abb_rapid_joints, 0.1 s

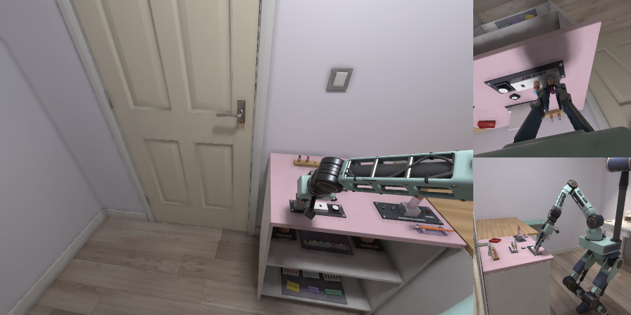R joints -102 -42 -98 131 -90 37 69, 517 -79 53, 53 -5 -85, 9 100 0, 14. Torso joints 230. Base. Camera 8 140 584, 82 5 -57, 6 -100 0
MoveAbsJ [-102.4,-41.8,-98.1,131.2,-89.9,37.3,69.5], vmax, fine, tool0;
g_MoveTo 13.7;
Set_torso [230.0];
Set_base [0.0,0.0,0.0];

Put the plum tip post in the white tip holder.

MoveAbsJ [-103.2,-42.3,-99.4,131.5,-91.9,37.0,71.0], vmax, fine, tool0;
g_MoveTo 6.9;
Set_base [0.0,0.1,0.0];
